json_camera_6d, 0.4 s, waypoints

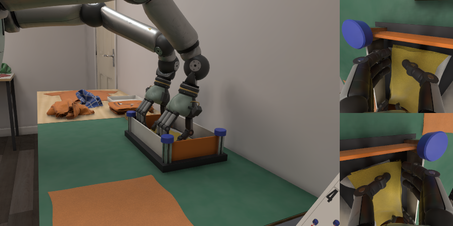R 6 85 807, -31 95 10, -84 -23 -49, 24, tips 0 -22 145, 23 20 147, 0 20 147, -23 20 147. L -76 44 972, -31 95 9, 84 23 49, 24, tips 0 21 145, 23 -20 147, 0 -20 147, -23 -20 147. Base. Camera 330, 4 -97 -23
{"right": {"position": [0.006, 0.085, 0.807], "rotation": [0.441, 0.233, -0.867, -0.842, -0.227, -0.489], "gripper": 0.024, "thumb": [0.000, -0.022, 0.145], "index": [0.023, 0.020, 0.147], "middle": [0.000, 0.020, 0.147], "ring": [-0.023, 0.020, 0.147]}, "left": {"position": [-0.076, 0.044, 0.972], "rotation": [-0.444, -0.222, 0.868, 0.842, 0.229, 0.489], "gripper": 0.024, "thumb": [0.000, 0.021, 0.145], "index": [0.023, -0.020, 0.147], "middle": [0.000, -0.020, 0.147], "ring": [-0.023, -0.020, 0.147]}, "base": [0.000, 0.000, 0.000]}

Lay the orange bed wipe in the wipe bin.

{"right": {"position": [0.013, 0.065, 0.804], "rotation": [0.441, 0.232, -0.867, -0.842, -0.227, -0.489], "gripper": 0.026, "thumb": [0.000, -0.023, 0.145], "index": [0.023, 0.021, 0.147], "middle": [0.000, 0.021, 0.147], "ring": [-0.023, 0.021, 0.147]}, "left": {"position": [-0.070, 0.023, 0.970], "rotation": [-0.445, -0.222, 0.868, 0.843, 0.224, 0.489], "gripper": 0.026, "thumb": [0.000, 0.023, 0.145], "index": [0.023, -0.021, 0.147], "middle": [0.000, -0.021, 0.147], "ring": [-0.023, -0.021, 0.147]}, "base": [0.001, 0.000, 0.000]}
